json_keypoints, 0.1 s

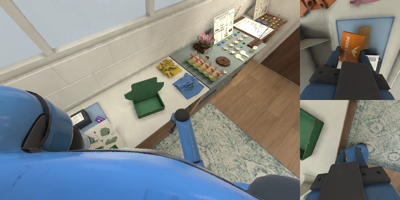R 404 -101 185, 21 -5 -98, -22 -98 0, 32. L 139 674 157, -14 -1 -99, 79 61 -11, 58. Base. Head 13 60. Camera 95 16 962, 49 12 -87, 23 -97 0
{"right": {"points": [378.8, -95.3, 302.2, 409.2, -75.5, 184.9, 397.9, -126.3, 184.9]}, "left": {"points": [154.9, 675.3, 276.3, 169.5, 698.1, 153.0, 107.8, 650.4, 161.8]}, "base": [0.0, 0.0, 0.000], "head": [0.235, 1.045]}

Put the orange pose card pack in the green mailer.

{"right": {"points": [379.1, -95.8, 302.0, 409.5, -75.9, 184.7, 398.2, -126.7, 184.7]}, "left": {"points": [193.1, 647.6, 294.9, 205.0, 664.7, 172.2, 149.0, 631.6, 179.7]}, "base": [0.0, 0.1, 0.000], "head": [0.232, 1.045]}
